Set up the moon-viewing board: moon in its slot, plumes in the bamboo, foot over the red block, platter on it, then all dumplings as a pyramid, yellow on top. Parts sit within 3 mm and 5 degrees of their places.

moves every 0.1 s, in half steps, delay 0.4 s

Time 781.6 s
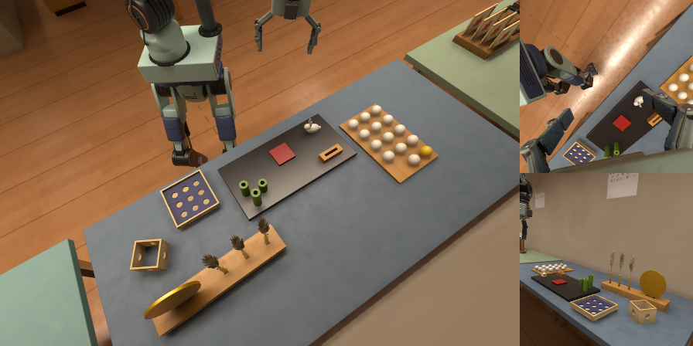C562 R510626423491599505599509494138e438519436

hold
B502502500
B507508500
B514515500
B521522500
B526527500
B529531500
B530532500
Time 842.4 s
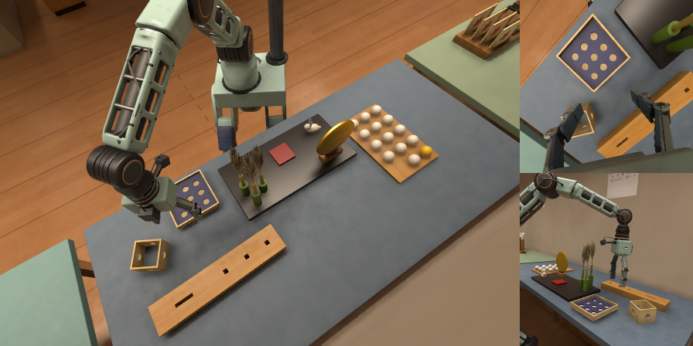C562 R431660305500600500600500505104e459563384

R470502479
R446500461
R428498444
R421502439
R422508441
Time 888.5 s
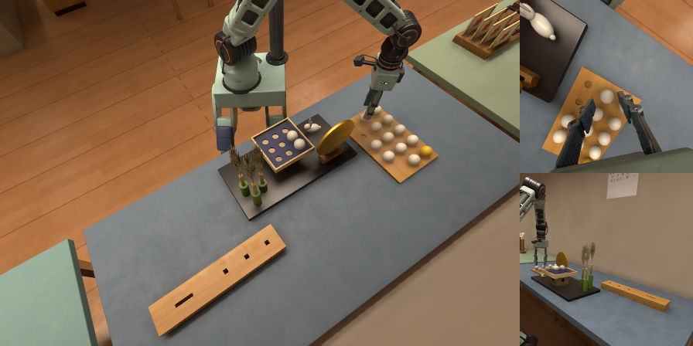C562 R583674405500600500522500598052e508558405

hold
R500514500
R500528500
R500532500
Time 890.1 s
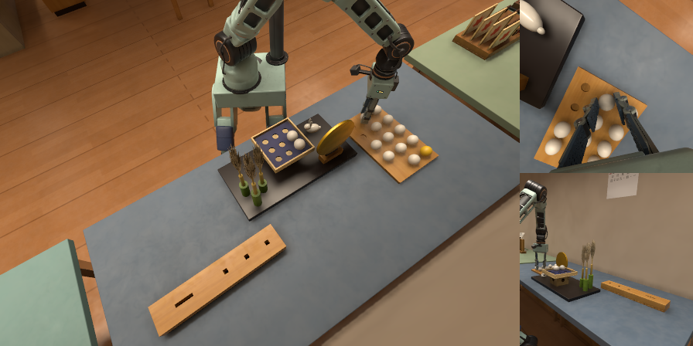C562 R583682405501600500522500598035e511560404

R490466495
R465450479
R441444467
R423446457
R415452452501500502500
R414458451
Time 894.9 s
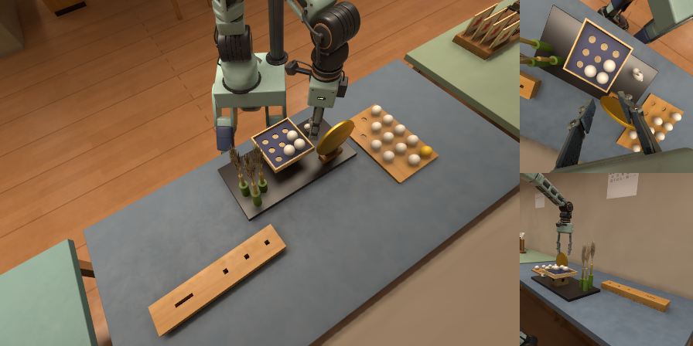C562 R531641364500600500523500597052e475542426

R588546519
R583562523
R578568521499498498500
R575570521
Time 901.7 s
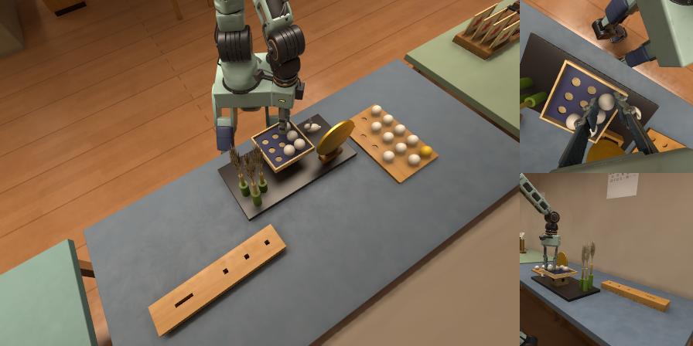C562 R508662382500600500523500597035e475541445

R500482500
R503466501500500500510
R520456506
R545454511
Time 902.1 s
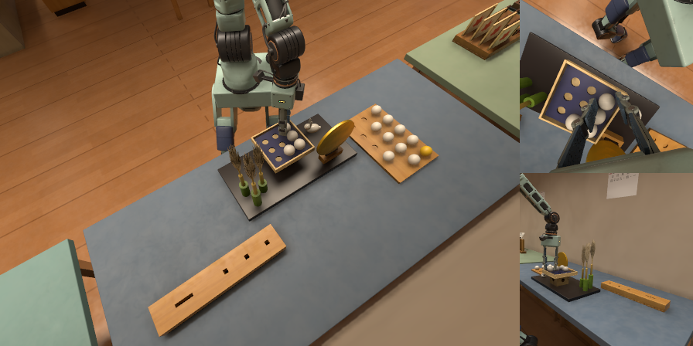C562 R508663382500600500523500597042e475541445

R574466519
R593482523
R602500523
R606510520
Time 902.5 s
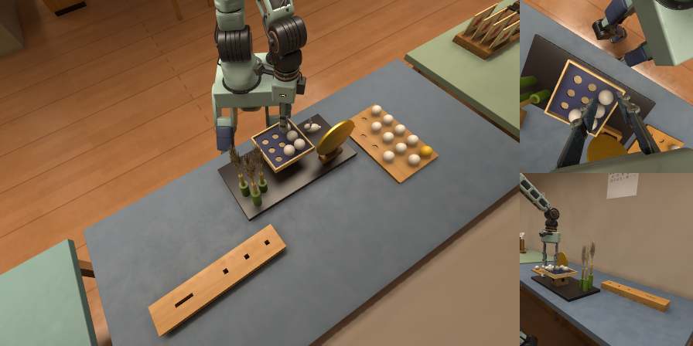C562 R510656383500600500523500597050e475541449

R606518518502498499500
R606522518
R605522516e533522396
R606522513499500498500
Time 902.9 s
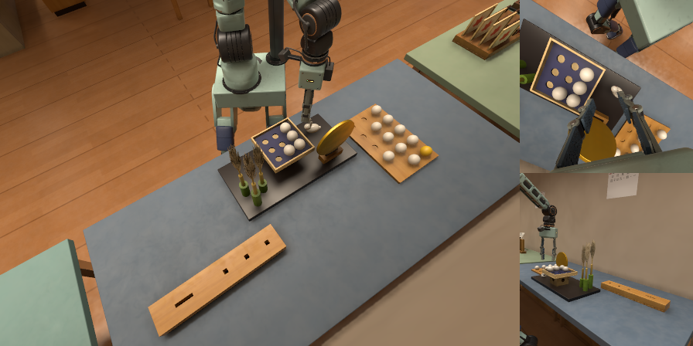C562 R529652388499600500523500597052e476541444

R605526509
R601530506
R601536502
R594540499499498498500
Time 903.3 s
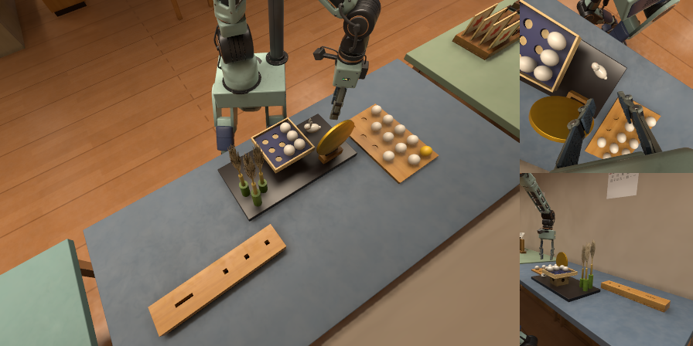C562 R552656392499600501522500597052e482544422

R579540497
R563538498
R541534497
R522530498
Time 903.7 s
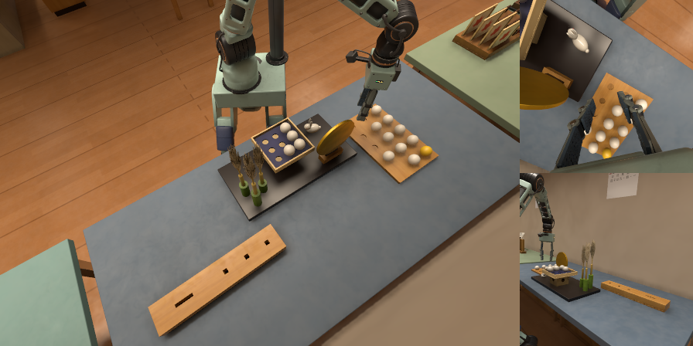C562 R575662393499600501522500597052e498554405

R510524496
R503516498
R500510500
hold
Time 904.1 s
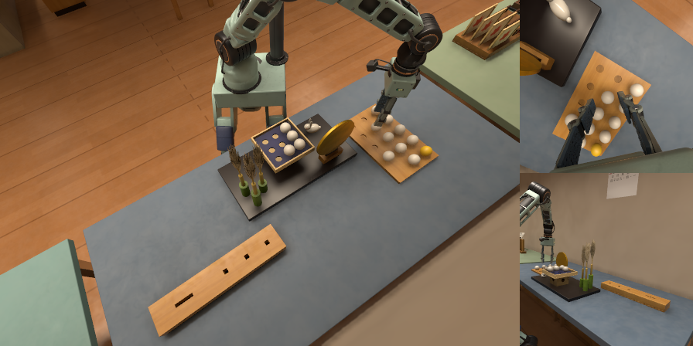C562 R589671394499600500522500598052e511563399

hold
R499500498
hold
hold
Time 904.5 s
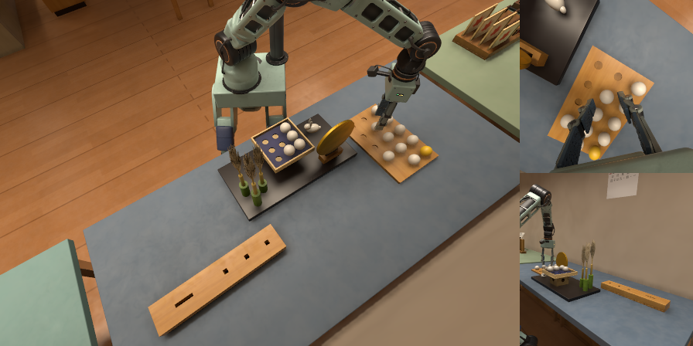C562 R591675393499600500521500598052e513565398

hold
R500514500499500498500
R500530500
R498534501
R500528500
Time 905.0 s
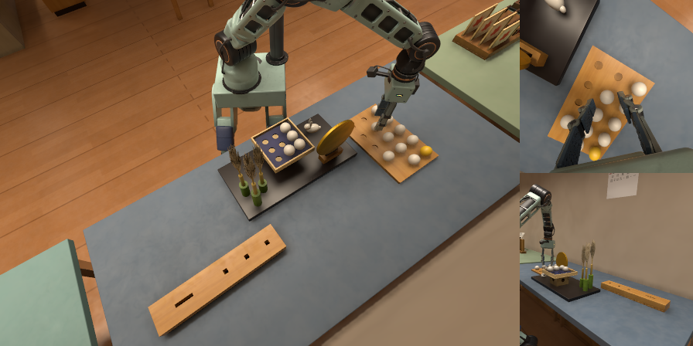C562 R590675393500600500522500598052e513565398

R500516500
R500508500
hold
hold
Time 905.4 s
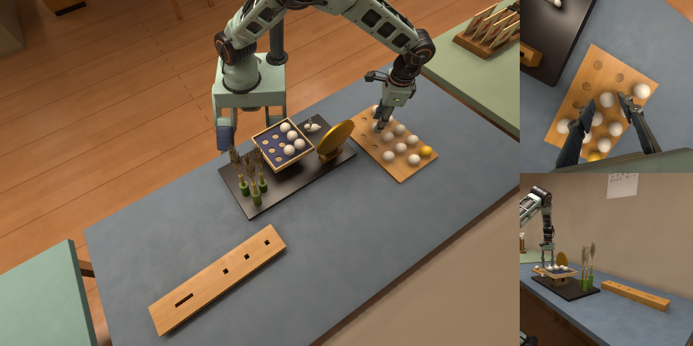C562 R590680393500600500522500598052e514566397

R500500500500500500479
hold
hold
hold
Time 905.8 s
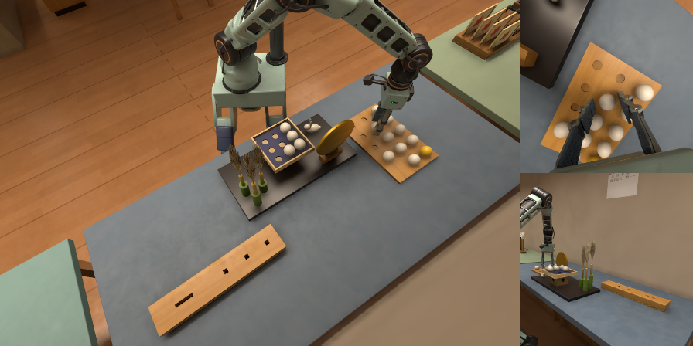C562 R590682393500600500522500598052e515567397

hold
hold
R500498500500500500495
R497484499
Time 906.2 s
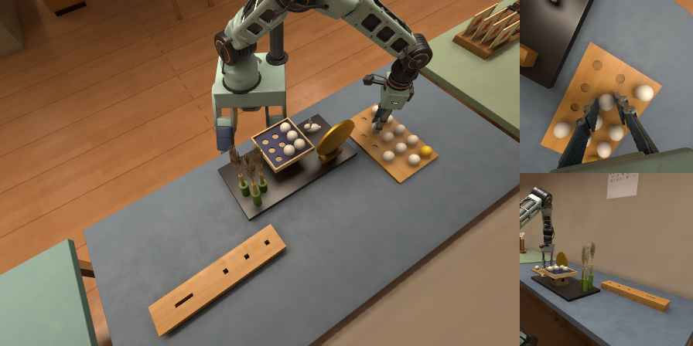C562 R590682393500600500522500598035e515567397

R491468501
R466454503
R437448502
R416450502
R406456498e418448531
R403460489
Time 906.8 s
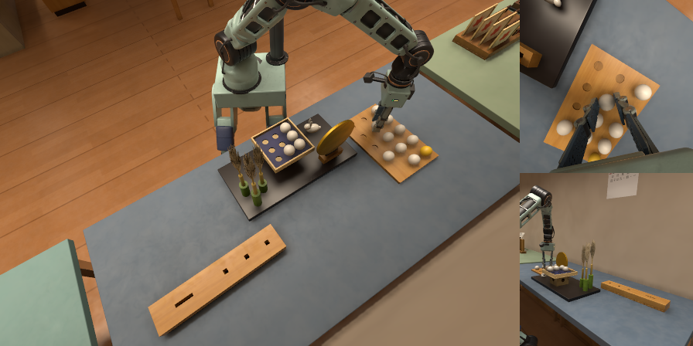C562 R589679393500600500522500598035e513565398

R404462480
R408462471502502503500
R409462461
R413464453
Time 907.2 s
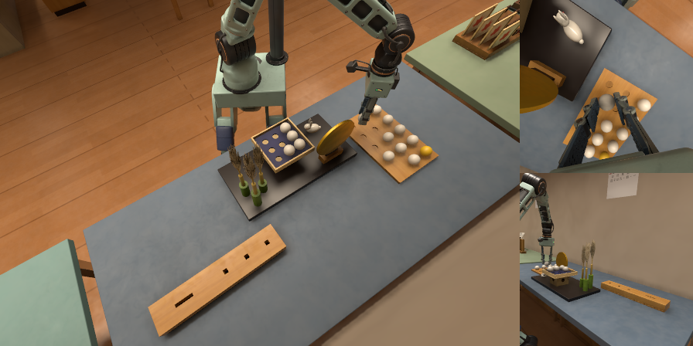C562 R573668393501600499522501598035e497553405

R414464448
R417464448
R414466448501502502500
R412472452
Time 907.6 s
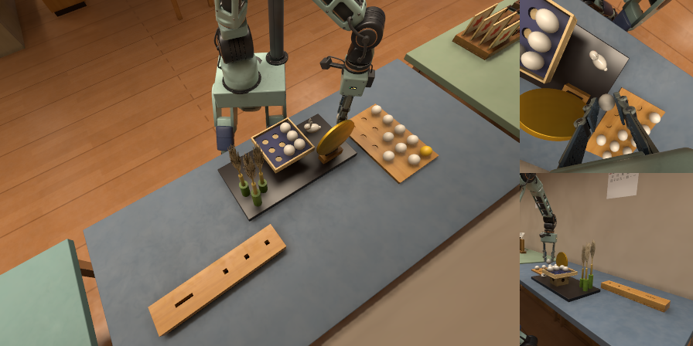C562 R552660387501600500522500597035e482545416

R411480457
R405492470
R408506483
R425520494
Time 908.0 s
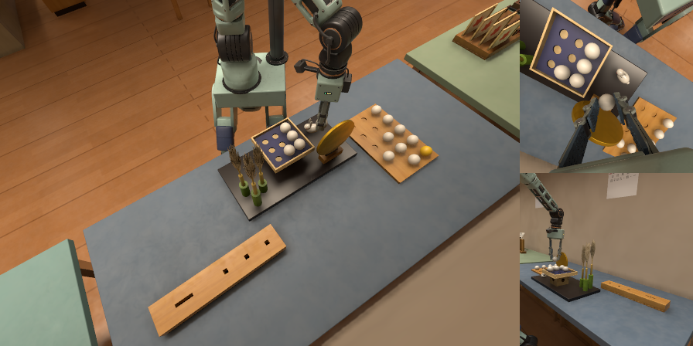C562 R533652375500600500523500597035e476542428

R442532499
R466534503
R485530502500500500500
R496524500
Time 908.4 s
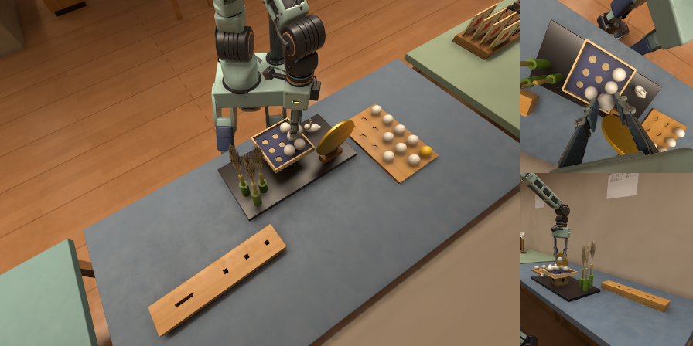C562 R513650368500600500523500597035e475541437

R500516500
R500508500
hold
R500500500
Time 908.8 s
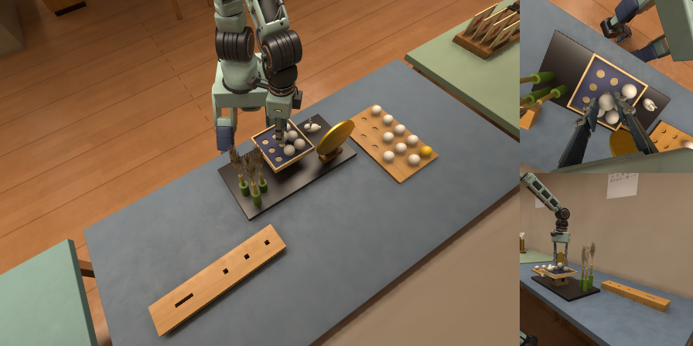C562 R505657369500600500523500597035e474541437

hold
hold
R500508500
R500516500
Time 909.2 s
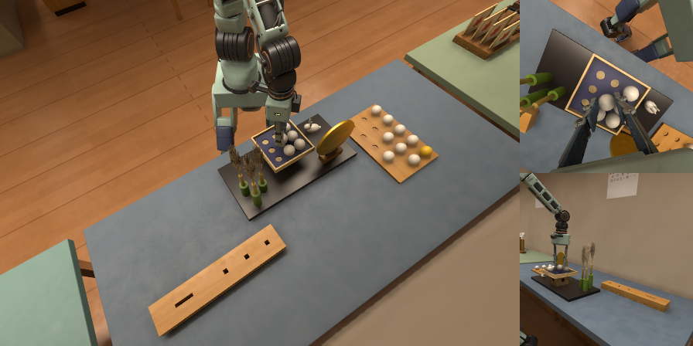C562 R504659369500600500523500597035e474541435

R500516500
R500512500
R500508500
R500504500500500500510
R500502500500500500507
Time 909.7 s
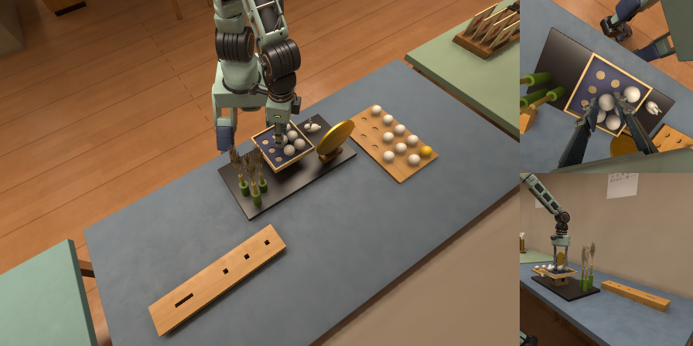C562 R505662368500600500523500597035e473541434

R500500500
hold
R500496500
R500482500
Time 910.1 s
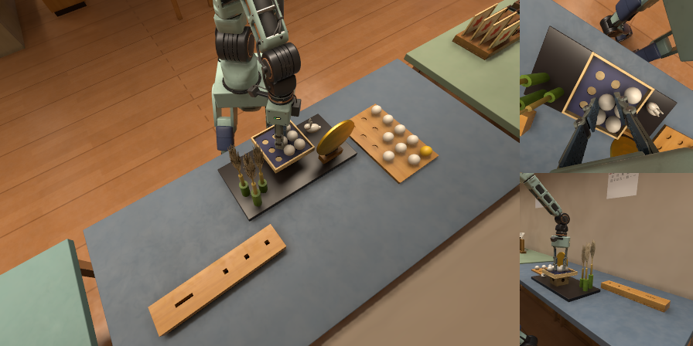C562 R505663368500600500523500597039e473541432

R504464502500500500510
R523456509
R546456520
R573468532
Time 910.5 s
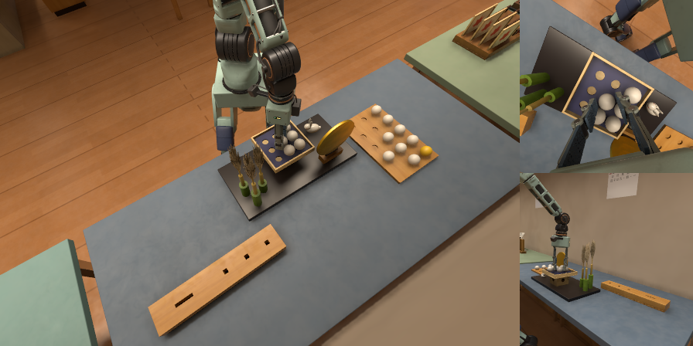C562 R505662369500600500523500597042e473541432

R592480541
R599496544
R600506545
R597514547
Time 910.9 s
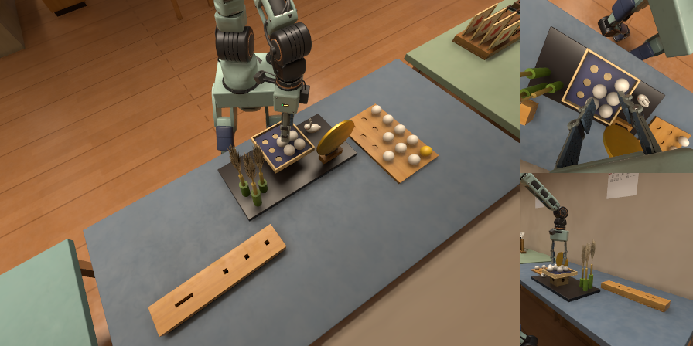C562 R512653372500600500523500597052e475541439

R597518547499498498500
R599522548
R599522548
R598522549e543528423
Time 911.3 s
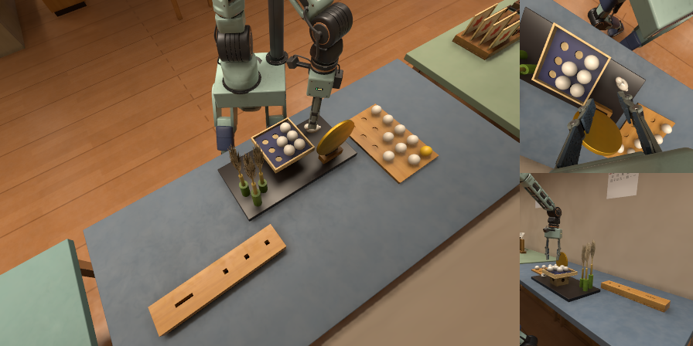C562 R533653382500600500523500597052e476541435

R597520547
R598522546
R597524547
R594528547
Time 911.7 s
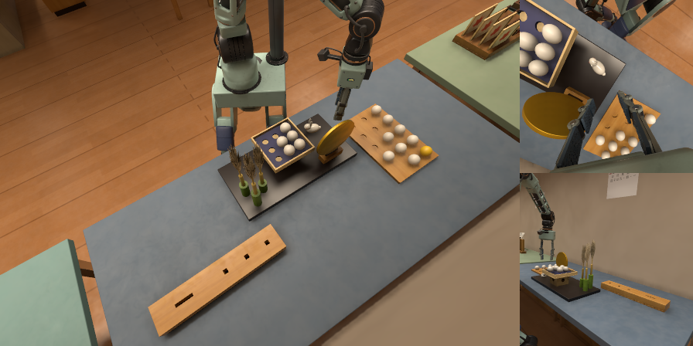C562 R555657393499600500522500597052e481544420

R589532543499498498500
R579534538
R563534531
R541532519
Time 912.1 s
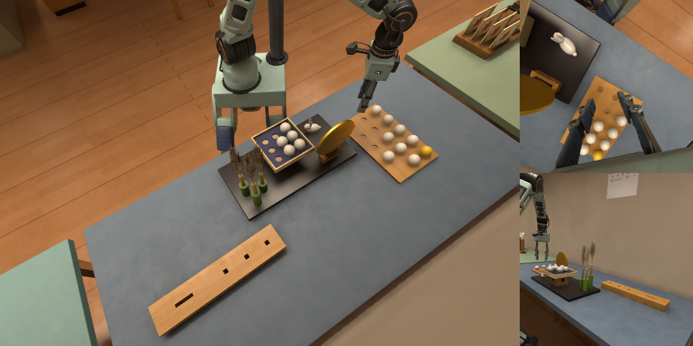C562 R577662403499600500522500597052e496552407

R525530510
R512524504
R504516502
R499508498
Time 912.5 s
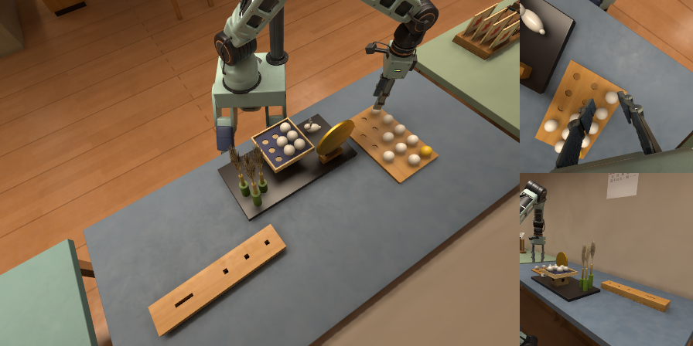C562 R592670412499600500521500598052e513561404

R499504498
hold
hold
hold
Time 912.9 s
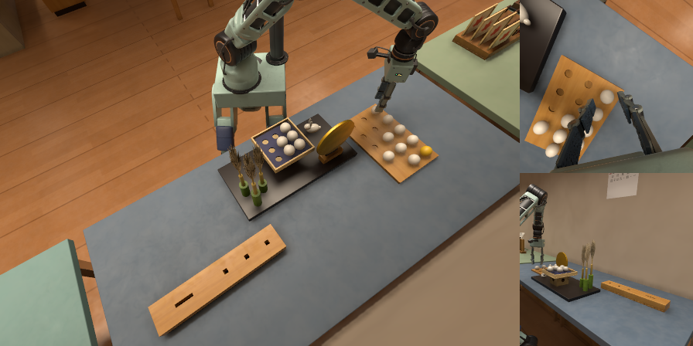C562 R595674413500600500521500598052e517564403

R500516500
R501532502
R501536502
R501528502
R498518501
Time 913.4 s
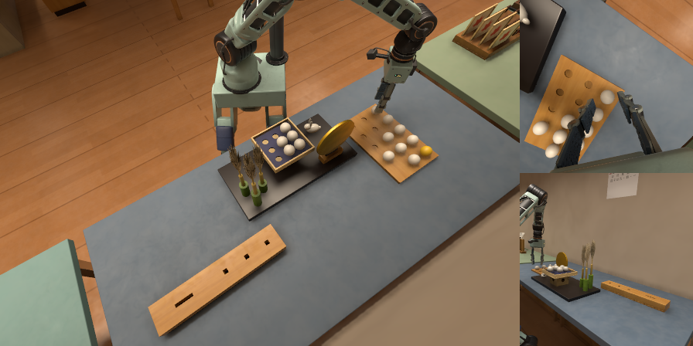C562 R595675412500600500522500598052e517564403

R500508500
hold
hold
R500500500500500500479
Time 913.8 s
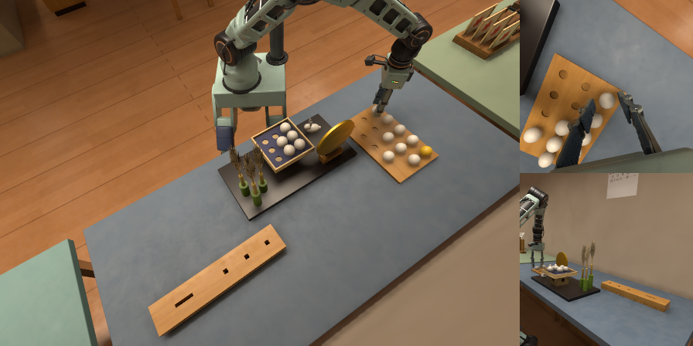C562 R595681413500600500522500598052e520567402

hold
hold
hold
hold
hold
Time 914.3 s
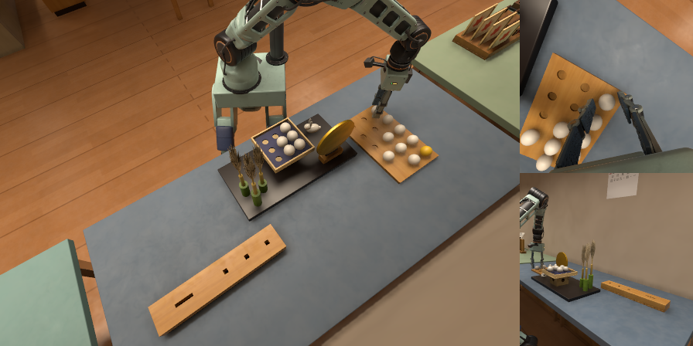C562 R595683413500600500521500598052e520567402

R499498498500500500495
R496484498
R490468495
R467454478
R442450461
